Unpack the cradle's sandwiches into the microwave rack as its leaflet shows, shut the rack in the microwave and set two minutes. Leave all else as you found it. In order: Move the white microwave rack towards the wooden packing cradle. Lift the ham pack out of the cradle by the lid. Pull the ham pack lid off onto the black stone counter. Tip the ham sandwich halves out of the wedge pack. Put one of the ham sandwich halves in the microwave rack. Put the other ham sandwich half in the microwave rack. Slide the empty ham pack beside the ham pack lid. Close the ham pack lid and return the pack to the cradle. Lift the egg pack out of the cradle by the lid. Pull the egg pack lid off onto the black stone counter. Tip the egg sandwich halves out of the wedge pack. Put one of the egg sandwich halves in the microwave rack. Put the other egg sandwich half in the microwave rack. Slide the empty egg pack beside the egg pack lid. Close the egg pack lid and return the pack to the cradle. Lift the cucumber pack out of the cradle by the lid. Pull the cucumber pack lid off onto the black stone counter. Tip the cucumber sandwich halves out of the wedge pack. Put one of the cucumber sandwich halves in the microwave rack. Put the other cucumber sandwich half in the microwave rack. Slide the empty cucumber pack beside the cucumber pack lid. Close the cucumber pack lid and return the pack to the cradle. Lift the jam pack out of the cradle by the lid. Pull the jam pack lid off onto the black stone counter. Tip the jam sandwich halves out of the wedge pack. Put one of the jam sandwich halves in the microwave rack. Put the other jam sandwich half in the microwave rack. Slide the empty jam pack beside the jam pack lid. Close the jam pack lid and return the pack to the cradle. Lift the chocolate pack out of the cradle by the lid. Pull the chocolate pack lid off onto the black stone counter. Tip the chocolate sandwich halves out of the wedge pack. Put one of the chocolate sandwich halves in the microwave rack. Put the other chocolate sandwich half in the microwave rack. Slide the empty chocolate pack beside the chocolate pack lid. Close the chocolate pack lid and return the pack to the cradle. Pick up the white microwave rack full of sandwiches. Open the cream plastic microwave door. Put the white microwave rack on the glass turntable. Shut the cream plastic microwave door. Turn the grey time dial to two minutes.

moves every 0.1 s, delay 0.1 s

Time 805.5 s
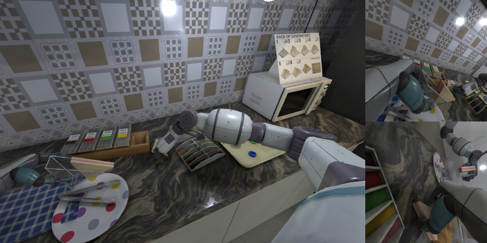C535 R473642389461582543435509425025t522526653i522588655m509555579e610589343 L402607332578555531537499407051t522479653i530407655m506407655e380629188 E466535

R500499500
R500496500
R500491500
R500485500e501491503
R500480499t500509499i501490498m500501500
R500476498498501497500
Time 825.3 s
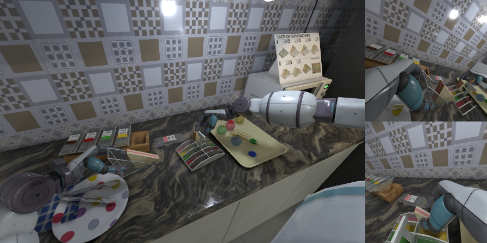C535 R526624409443575467454505589022t521529653i522587655m509555585e644550325 L443612346578555531537499407051t521479653i530407655m506407655e395641205 E466535

Rm500500506 Lt505461489
R503496502m500502505
R508489505m500500503
R510476506
R507463503m500500501
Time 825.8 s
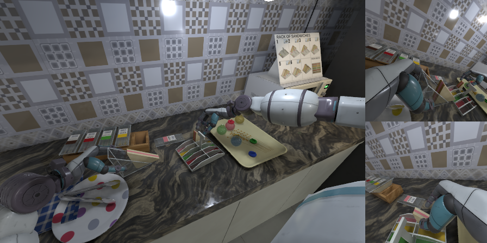C535 R528621410443576467454505589022t521529653i522588655m509554592e645549324 L443612346578555531537499407051t522479653i530407655m506407654e395641205 E466535

R499457496
R488458485499501501500
R478468474498501503500
R471482465498503504500 L500500500
R467494460498503505500
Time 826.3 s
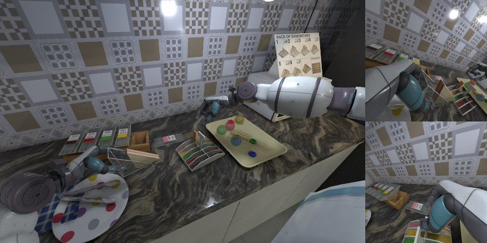C535 R523602404441574467456505590022t521529653i522588655m509554593e648544320 L443612346578555531537499407051t522479653i530407655m506407654e395641206 E466535

R465498458498503506500
R464498460497503506500
R463500460497503505500
R461502461498503504500
R460503462498503504500
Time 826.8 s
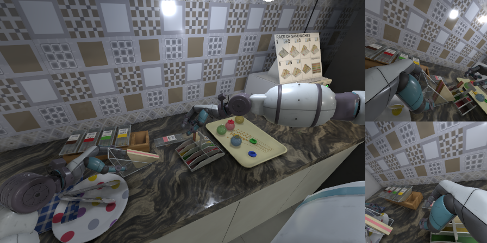C535 R504601383433567468461504592022t521529653i522588655m509554593e649543319 L443612346578555531537499407051t522479653i530407655m506407654e395641206 E466535

R459504463498502504500
R459504464498502504500
R460504464498502504500
R460504464498503504500e481519520
R465503469499503504500
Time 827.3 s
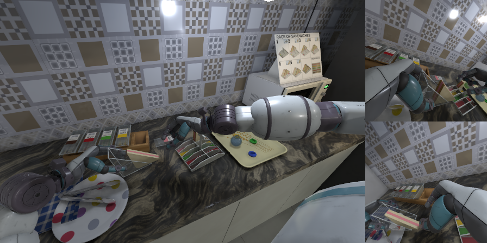C535 R484603364428562469464505593022t521529653i522588655m509554593e643551326 L443612346578555531537499407051t522479653i530407655m506407654e395641205 E466535

R473501477
R483502485499501501500
R491501492
R496501496
Lt503461489i500526493
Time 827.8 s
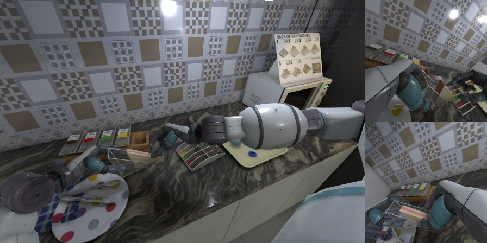C535 R473604356425559470467505594022t521529653i522588655m509554593e636558333 L443612346578555531537499407051t522479653i530407655m506407654e395641205 E466535

hold
hold
hold
hold
R501505500500502500500
R501509499501504500500
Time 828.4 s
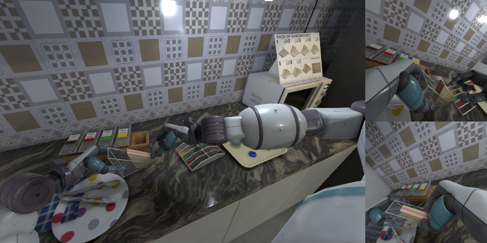C535 R473604355425559470467505594022t521529653i522588655m509554593e636558333 L443612346578555531537499407051t522479653i530407655m506407654e395641205 E466535

R499513497501504499500
R496513497501503499500
R494513497
R494510498500501500500
R496506498
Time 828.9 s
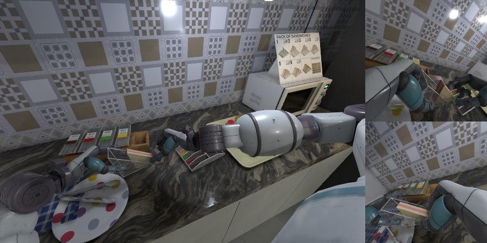C535 R472610354424560475472504596022t521529653i522588655m509554593e634562334 L443612346578555531537499407051t522479653i530407655m506407654e395641205 E466535

hold
hold
hold
Rt500503500i500495500
Rt500505500i500494500
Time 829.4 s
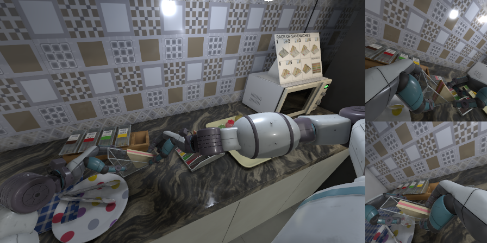C535 R470611354424560475472504596022t521529653i522588655m509554593e633564335 L443612346578555531537499407051t522479653i530407655m506407654e395641206 E466535

Ri500494500
Rt500504500i501494500
Rt500504500i501494500
Rt500504500i501494500
Rt500504500i500499500
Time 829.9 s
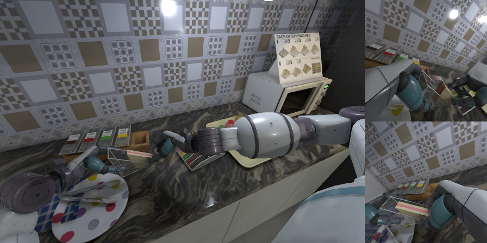C535 R471611354424560475472504596011t521535653i523579655m509554593e633564335 L443612346578555531537499407051t522479653i530407655m506407655e395641205 E466535

Rt500500499i500497499
Rt500503499i501494498m500500499
Rt500506498i501490497m500499496
Rt500508499
Ri501493498m500500496
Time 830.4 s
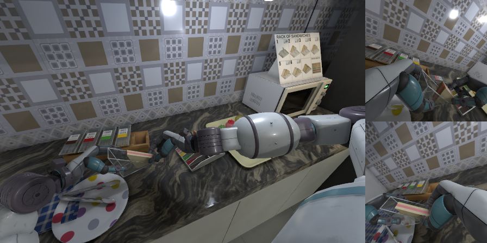C535 R471611354424560475472504596008t521536653i524575654m509554591e633564335 L443612346578555531537499407051t522479653i530407655m506407655e395641205 E466535

Rm500500496
Rt501506498m500500496
Rm500500496
hold
R501498501t500506499i501493499m500500496
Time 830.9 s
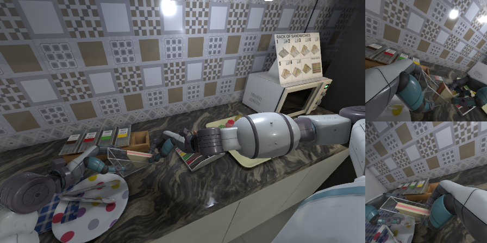C535 R471611354424560475472504596006t522538653i524575654m509554585e633564335 L443612346578555531537499407051t522479653i530407655m506407655e395641205 E466535

R502493502
R505484503m500500496
R509474504t501507498i501493498m500501497
R512466506501500499500
R514463508502499497500
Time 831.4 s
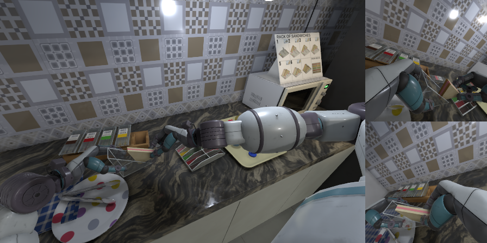C535 R473603355424560475472504596006t521538653i524574655m509555579e635560333 L443612346578555531537499407051t522479653i530407655m506407655e395641205 E466535

R513470510504499492500 L494500500
R510482513506498487500 L483499500501500499500
R507492514508498484500 L467498499502500499500
R506495515508498483500 L453497499502500499500
R506495514509498483500 L446496499503500498500
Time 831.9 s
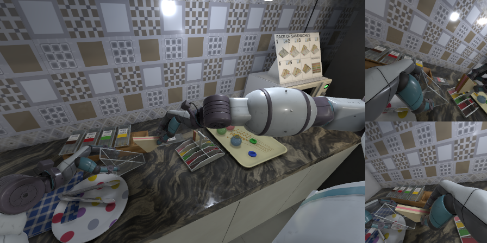C535 R479593361437575480471501596006t522538653i524574655m509555579e637554332 L434612345578554532537501407051t522479653i530407655m506407655e392639203 E466535

R507495514509497482500 L444496499503500498500
R507496514509497482500 L452497498502501498500
R507496515509498482500e482500516 L464496499502500499500
R506497515509498482500 L477498500
R507497515509498482500 L487500500
